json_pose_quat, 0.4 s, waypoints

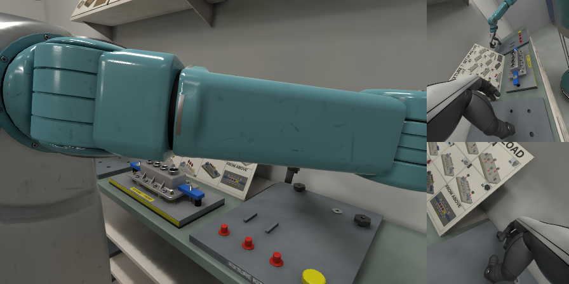R 574 -324 91, -1 4 -100, 99 11 0, 21, tips 17 21 106, 16 73 108, 6 43 74. L 476 348 206, 0 0 -100, -40 92 0, 65, tips 15 -7 125, 21 -87 125, 4 -87 125. Base. Camera -76 -456 355, 84 49 -25, 51 -86 4
{"right": {"position": [0.574, -0.324, 0.091], "rotation": [0.017, -0.666, -0.746, -0.015], "gripper": 0.021, "thumb": [0.017, 0.021, 0.106], "index": [0.016, 0.073, 0.108], "middle": [0.006, 0.043, 0.074]}, "left": {"position": [0.476, 0.348, 0.206], "rotation": [0.000, -0.206, 0.979, -0.001], "gripper": 0.065, "thumb": [0.015, -0.007, 0.125], "index": [0.021, -0.087, 0.125], "middle": [0.004, -0.087, 0.125]}, "base": [0.000, 0.000, 0.000]}

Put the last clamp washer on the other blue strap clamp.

{"right": {"position": [0.599, -0.443, 0.043], "rotation": [0.002, -0.687, -0.727, -0.004], "gripper": 0.022, "index": [0.017, 0.072, 0.108]}, "left": {"index": [0.021, -0.088, 0.125]}}
